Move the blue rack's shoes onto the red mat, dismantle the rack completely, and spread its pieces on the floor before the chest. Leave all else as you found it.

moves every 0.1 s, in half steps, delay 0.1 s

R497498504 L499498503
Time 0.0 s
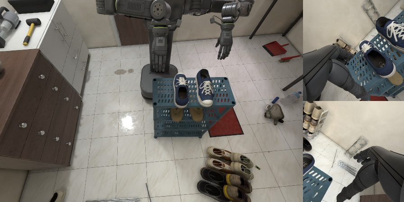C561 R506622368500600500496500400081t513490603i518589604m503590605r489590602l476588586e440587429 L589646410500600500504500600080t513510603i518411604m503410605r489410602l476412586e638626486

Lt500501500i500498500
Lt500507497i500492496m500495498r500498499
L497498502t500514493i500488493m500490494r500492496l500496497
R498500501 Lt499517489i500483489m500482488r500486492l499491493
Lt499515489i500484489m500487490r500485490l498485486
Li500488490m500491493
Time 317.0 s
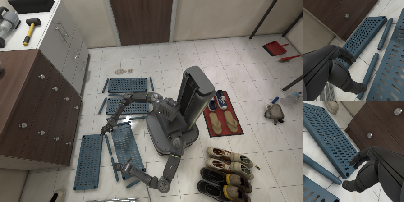C561 R376840347493600497408492462038t513514604i520565605m505564605r492534555l482533550e432802426 L416840273491600501598509482055t512494605i520427605m506427605r492467555l482467550e512795240

done
